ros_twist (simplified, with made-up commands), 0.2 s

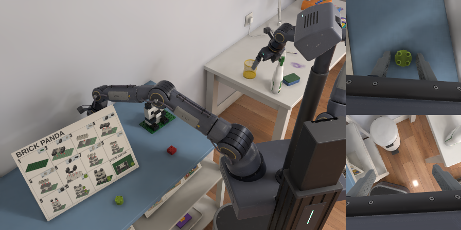R 509 -82 219, 37 13 -92, 33 -95 -1, 110. L 409 778 22, -13 38 -92, 95 32 0, 49. Base. Camera -792 570 1193, 72 -11 -68, -18 -98 -3

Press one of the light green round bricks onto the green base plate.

right_twist: {linear: {x: 0.000, y: 0.000, z: 0.000}, angular: {x: 0.00, y: 0.00, z: 0.00}}
right_gripper: {position: 0.110}
left_twist: {linear: {x: 0.003, y: -0.001, z: -0.001}, angular: {x: 0.03, y: -0.01, z: 0.00}}
left_gripper: {position: 0.009}
cmd_vel: {linear: {x: 0.000, y: 0.000}, angular: {z: 0.00}}
